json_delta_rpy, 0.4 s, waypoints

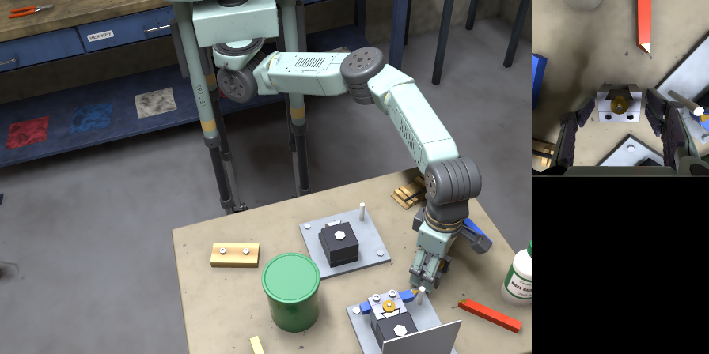R 802 322 29, 0 0 -100, 73 -68 0, 80. Base. Camera 1336 40 903, -69 -2 -72, 9 99 -11

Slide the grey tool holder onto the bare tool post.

{"arm": {"grip": 0.32}, "base": {"forward": -0.2, "left": -0.1, "turn_left": 0.0}}
